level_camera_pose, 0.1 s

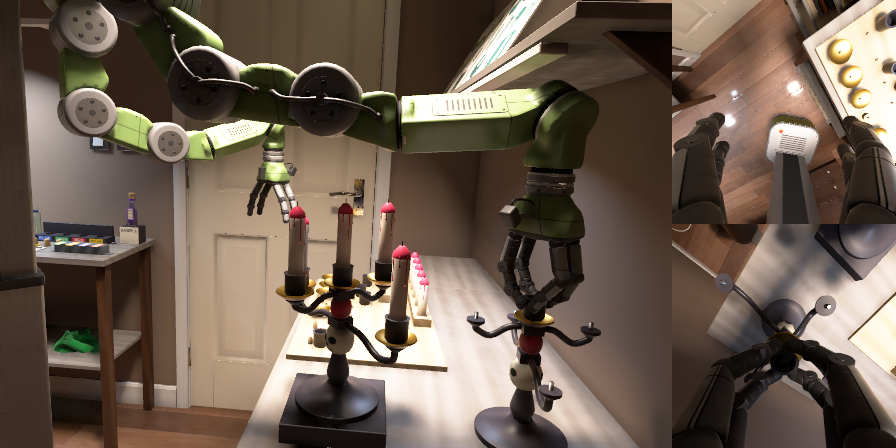R 291 204 628, 0 100 0, -57 0 82, 3, tips 18 -10 146, 18 10 146, -18 11 145, -18 -9 146. L -173 206 1310, 0 100 0, 77 0 -64, 126, tips 18 74 147, 18 -74 147, -18 -74 147, -18 74 147. Base. Camera 1217, 1 17 99, 100 -4 0
R573551407500600500443500582003t500500500i500500500m500500500r500500500 L457551577500600500577500436126t500500500i500500500m500500500r500500500 B500500500

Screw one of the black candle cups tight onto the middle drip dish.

R573551407500600500492500600000t500502499i501495498m501494498r501504499
